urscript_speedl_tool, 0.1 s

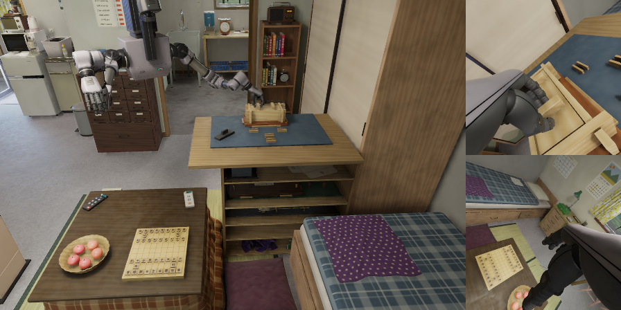R -617 523 1287, 0 100 0, 54 0 -84, 96, tips 15 -12 123, 26 105 124, 5 106 125, -16 106 122, -40 102 103. L 166 781 1921, 9 100 -1, -99 9 5, 28, tips 15 -26 125, 22 -68 126, 5 -68 125, -11 -40 66, -27 -37 59. Base. Camera 914, 0 52 85, 100 1 0

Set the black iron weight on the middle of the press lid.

speedl(in_tool([0.000, 0.000, 0.000, 0.00, 0.00, 0.00]), a=5) # right
rq_move(0) # right
set_thumb([0.000, 0.000, 0.000]) # right
set_index([0.000, 0.000, 0.000]) # right
set_middle([0.000, 0.000, 0.000]) # right
set_ring([0.000, 0.000, 0.000]) # right
set_little([0.000, 0.000, 0.000]) # right
speedl(in_tool([0.000, -0.004, -0.045, 0.00, 0.00, 0.00]), a=5) # left
rq_move(182) # left
set_thumb([0.000, 0.000, 0.000]) # left
set_index([0.000, 0.000, 0.000]) # left
set_middle([0.000, 0.000, 0.000]) # left
set_ring([0.000, 0.000, 0.000]) # left
set_little([0.000, 0.000, 0.000]) # left
set_base([0.000, 0.000, 0.00])
